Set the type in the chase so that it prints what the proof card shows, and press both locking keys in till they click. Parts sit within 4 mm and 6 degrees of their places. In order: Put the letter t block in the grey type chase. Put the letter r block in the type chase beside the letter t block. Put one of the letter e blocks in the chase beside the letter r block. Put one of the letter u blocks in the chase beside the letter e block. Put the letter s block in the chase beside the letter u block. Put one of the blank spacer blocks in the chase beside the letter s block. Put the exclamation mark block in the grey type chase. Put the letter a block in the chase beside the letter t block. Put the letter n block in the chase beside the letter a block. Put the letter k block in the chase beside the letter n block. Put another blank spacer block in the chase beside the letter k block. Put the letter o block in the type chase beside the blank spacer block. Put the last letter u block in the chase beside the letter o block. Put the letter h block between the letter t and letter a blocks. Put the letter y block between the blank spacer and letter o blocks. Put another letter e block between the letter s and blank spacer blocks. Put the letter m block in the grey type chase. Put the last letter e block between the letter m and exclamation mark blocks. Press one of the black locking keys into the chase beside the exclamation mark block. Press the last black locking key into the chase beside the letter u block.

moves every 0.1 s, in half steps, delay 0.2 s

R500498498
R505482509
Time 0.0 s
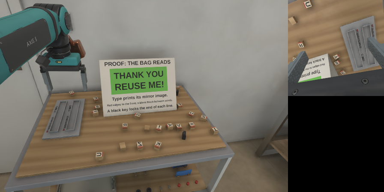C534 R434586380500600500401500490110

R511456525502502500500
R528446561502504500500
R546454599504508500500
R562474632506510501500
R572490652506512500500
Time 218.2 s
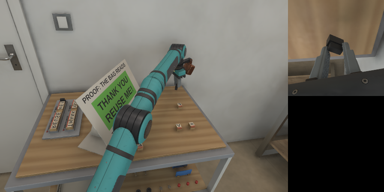C534 R557636488516598507461500592025

R333406500505482498500
R332410500506482501500
R329412501506480501500
R327418496506480501500
R323422491505480499500
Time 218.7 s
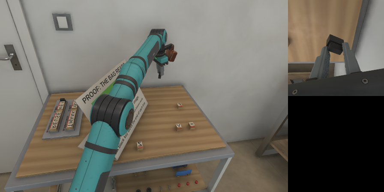C534 R526617489517598512452498587025

R320434484505478499500
R318444480506476499500
R316460471507472500500
R316474463507468500500
R317494454506464499500
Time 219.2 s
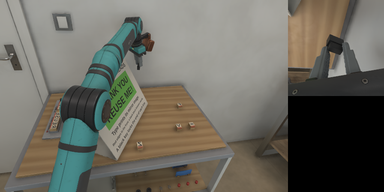C534 R492604487515597518439495579025

R320512445503458500500
R326532438500452500500
R334550433499444501500
R342566430496440501500
R349578427493436500500
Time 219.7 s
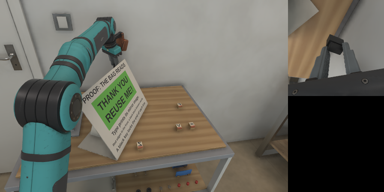C534 R457605478511597524420494560025

R355586425492434498500
R358590426492430497500
R362592425492430496500
R364592426493430496500
R377588431493436495500
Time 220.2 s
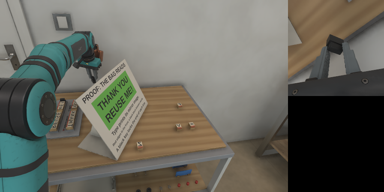C534 R428621465502598522402497521025

R394580441494446496500
R425562457494460498500
R458538476
R481516489
R497502495500496500500
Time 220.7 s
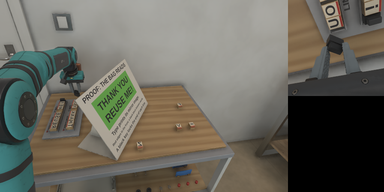C534 R408636454498598518401500485025

hold
R500498498
hold
hold
hold
R518490500500492500500
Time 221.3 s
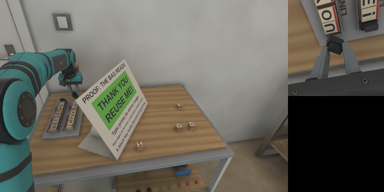C534 R406639452497598517402501480025

R546478503498476500500
R584478507496458501500
R619494510496442501500
R618530511496446501500
R588566506498462499500
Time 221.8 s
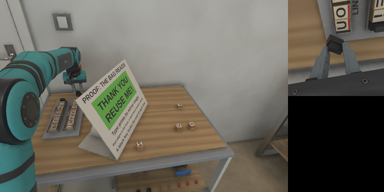C534 R411637453496599516404500471025

R546578502498480499500
R517562498
R504534498
hold
hold
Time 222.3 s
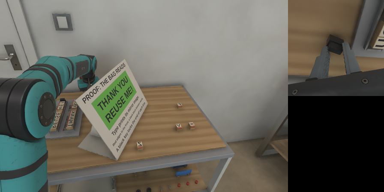C534 R426647455492599512414499448025

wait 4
R503500499
hold
hold
R501500498501500498512
hold
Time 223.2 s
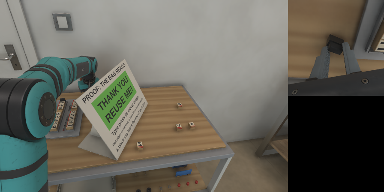C534 R427649454491599512415499448025

hold
R500496500
R500482500500504500500
R501460498498510499500
R502448497495526497500
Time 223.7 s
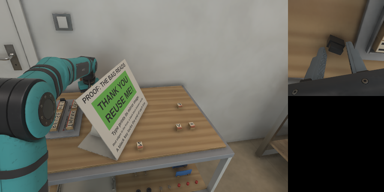C534 R427649455492599513415500448037

R502456497489550496500
R502474496485570494500
R502488496482584496500
R500494494482582496500
R501494494486572497500
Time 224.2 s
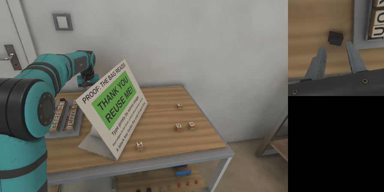C534 R427642454496599509406499467037

R501496494488554499500
hold
hold
R500498498
hold
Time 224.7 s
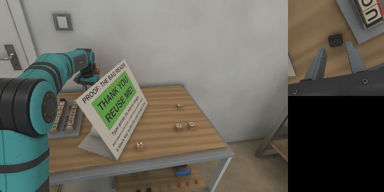C534 R427642454500600500401500512037

hold
R500518502500502500500
R503536504
R503546504500504500500
R502540502
R500522500
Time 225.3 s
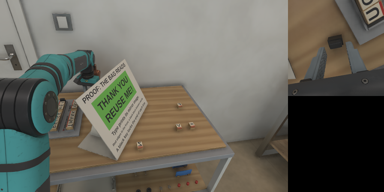C534 R427644454500600500401500514037

R500508498502500500500
hold
R500498498
hold
hold
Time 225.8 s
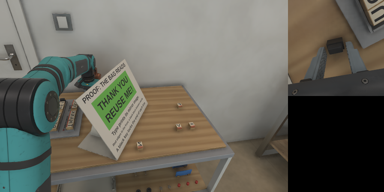C534 R427649454500600500401500515037

R500498498500500500477
hold
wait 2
R500482498
R500454498
R488428498500494500500
